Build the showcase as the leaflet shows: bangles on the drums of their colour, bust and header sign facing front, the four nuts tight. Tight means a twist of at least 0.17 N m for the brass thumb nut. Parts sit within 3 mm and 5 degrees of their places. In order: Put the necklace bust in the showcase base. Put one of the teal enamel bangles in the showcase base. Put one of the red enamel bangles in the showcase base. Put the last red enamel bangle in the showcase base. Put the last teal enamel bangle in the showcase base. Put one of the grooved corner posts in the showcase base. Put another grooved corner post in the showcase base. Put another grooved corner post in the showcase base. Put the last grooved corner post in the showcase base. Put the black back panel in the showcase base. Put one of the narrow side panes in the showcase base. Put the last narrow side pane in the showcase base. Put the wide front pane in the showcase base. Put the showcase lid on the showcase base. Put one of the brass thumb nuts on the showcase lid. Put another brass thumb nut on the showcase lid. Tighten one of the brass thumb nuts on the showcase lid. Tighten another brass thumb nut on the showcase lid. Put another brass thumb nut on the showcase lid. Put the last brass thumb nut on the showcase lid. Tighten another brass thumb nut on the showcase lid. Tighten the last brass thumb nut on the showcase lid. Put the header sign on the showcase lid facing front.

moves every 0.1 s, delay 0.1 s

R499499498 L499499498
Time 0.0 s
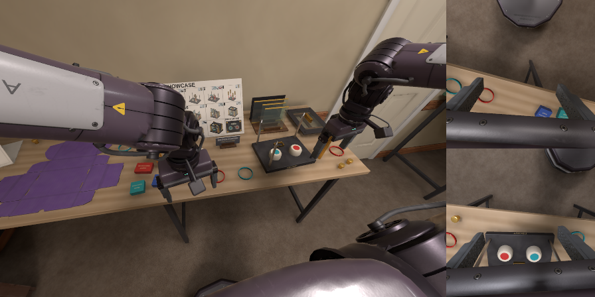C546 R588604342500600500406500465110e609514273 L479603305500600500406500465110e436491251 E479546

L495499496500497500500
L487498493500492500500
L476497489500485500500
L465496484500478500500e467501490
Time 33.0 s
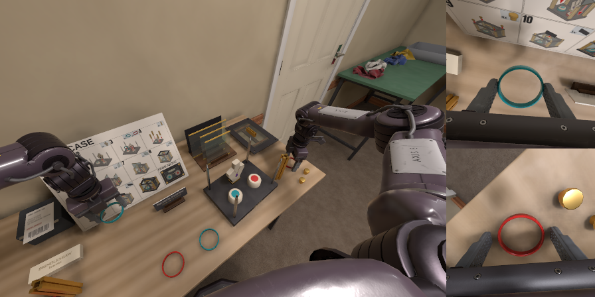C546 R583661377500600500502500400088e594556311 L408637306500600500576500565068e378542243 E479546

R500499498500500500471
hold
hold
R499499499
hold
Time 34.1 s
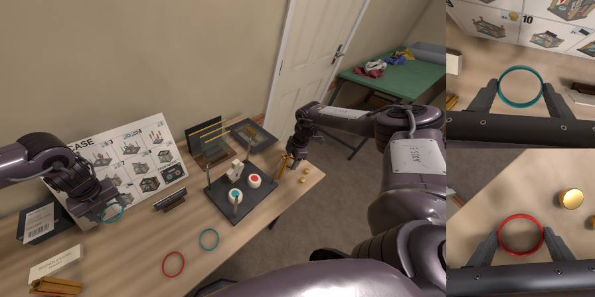C546 R583660377500600500507500400069e594556311 L408637306500600500576500565068e378542243 E479546

R499467499500468499500
R498462500500461500500
R498460500500455500500
R496464502500452500500
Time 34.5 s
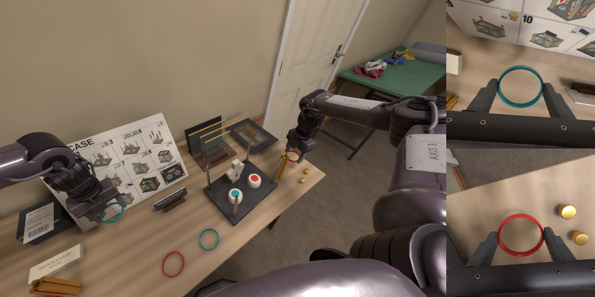C546 R582647377500600500551500414069e597549309 L408637306500600500576500565068e378542243 E479546

R493471503499453500500
R491479505499458499500
R491487507500464500500
R493493505500473500500
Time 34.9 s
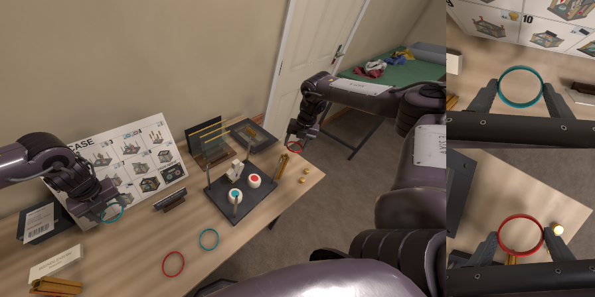C546 R580635380500600500594500466069e595543310 L408637306500600500576500565068e378542243 E479546

R494496503501481500500 L500499498
R496498502501487500500
R496499501500489500500
R494500503500483500500
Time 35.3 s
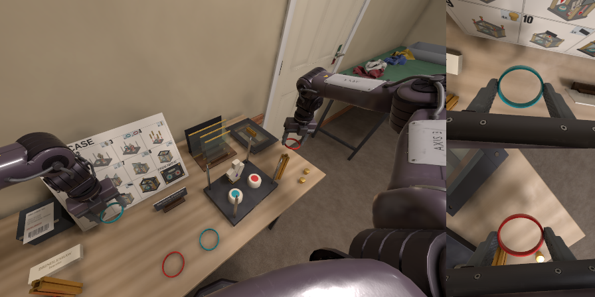C546 R578633382500600500600500498069e592542311 L408637306500600500576500565068e378542243 E479546

R491500506500475500500
R490502507500468500500e485506510
R490505507500466500500
R494507504500471500500
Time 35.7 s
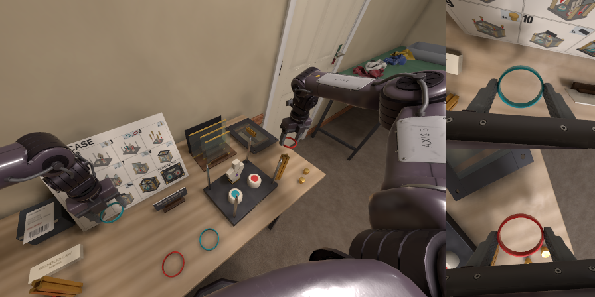C546 R574634385500600500594500534069e588542314 L408637306500600500576500565068e378542243 E479546

R496506501501479500500e492505505
R498504499501487500500e496506503
R500503498500493500500e496506503
hold
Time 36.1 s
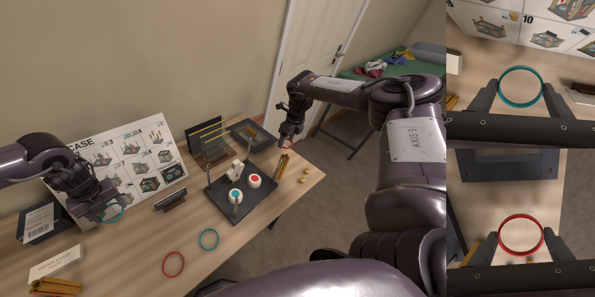C546 R573637386500600500578500563069e585544316 L408637306500600500576500565068e378542243 E479546

hold
hold
B499497500
B496490500
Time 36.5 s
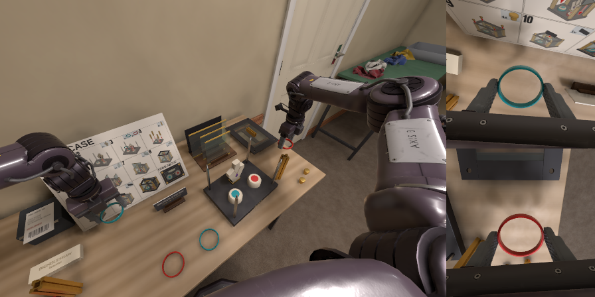C546 R573638386500600500576500565069e585545316 L408637306500600500576500565068e378542243 E479546

B492479500
B487468500
B483459499
B480452499
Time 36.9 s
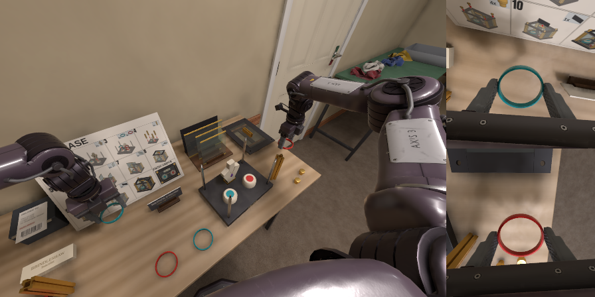C546 R574637386501600500576500565069e588544316 L409638306501600500576500565068e380542243 E479546

B479446499
B478443500
B477442500
B477444500
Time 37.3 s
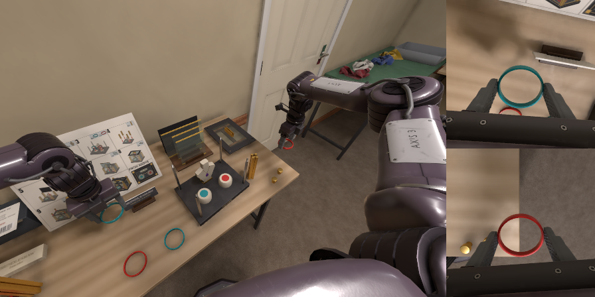C546 R573637386500600500576500565069e585545316 L408637306500600500576500565068e378542243 E479546

B479448500
B481453499
B484460499
B488469500
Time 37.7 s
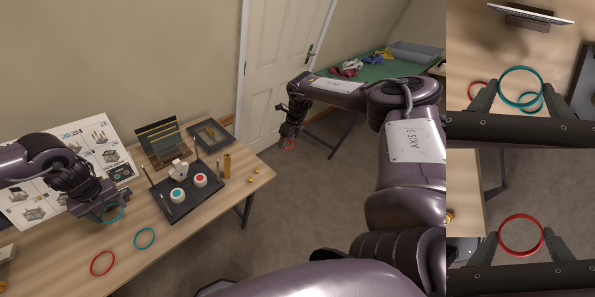C546 R572638386500600500576500565069e584545316 L407637306500600500576500565068e377542243 E479546

B492480500
B496491500
hold
hold
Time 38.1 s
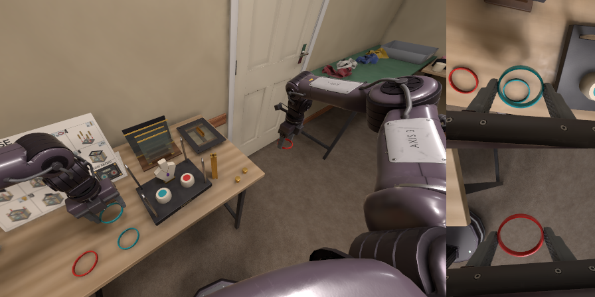C546 R571638386500600500576500565069e583544316 L407637306500600500576500565068e376542243 E479546

hold
L502498499500501500500
L503498499
hold
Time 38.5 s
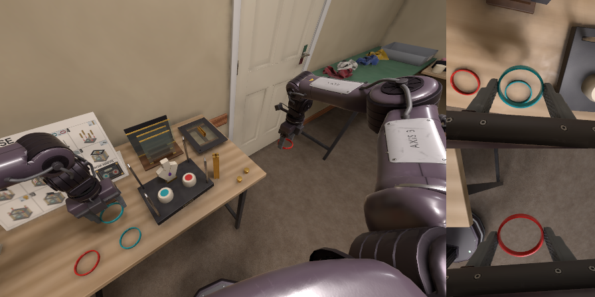C546 R573637386500600500576500565069e586545316 L408638306500600500576500565068e379542243 E479546

hold
hold
L507494504
L517487511
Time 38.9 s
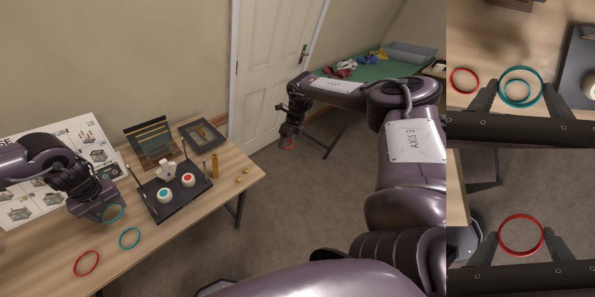C546 R573638386500600500576500565069e585545316 L408637306500600500576500565068e378542243 E479546

L528479518e519484527
L536474524e525478531
L540474526e530478533
L539478525e532481531
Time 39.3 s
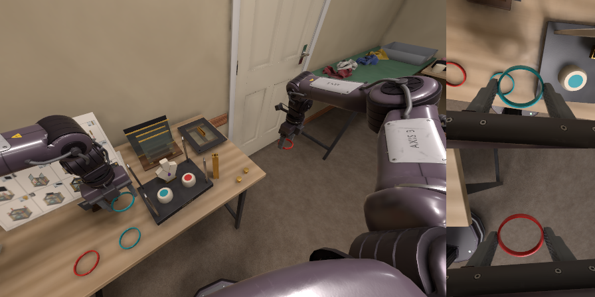C546 R573638386500600500576500565069e585545316 L419629314500600500576500565068e385536252 E479546

L531484520e527488525
L522491514e520496518
L514496508
L509500506
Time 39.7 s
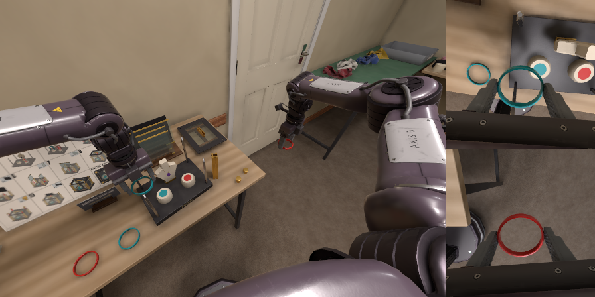C546 R572638386500600500576500565069e585544316 L433622323500600500576500565068e396530262 E479546

L511507507
L516516509
L515530509501501500500
L510541506
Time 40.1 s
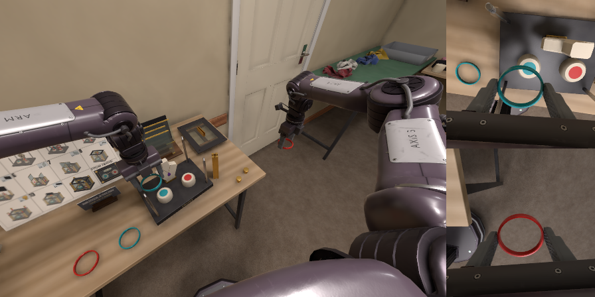C546 R573637386500600500576500565069e585544316 L439626327500600500576500565068e401532268 E479546

L504538502
L500528499
L499517498
L500509498
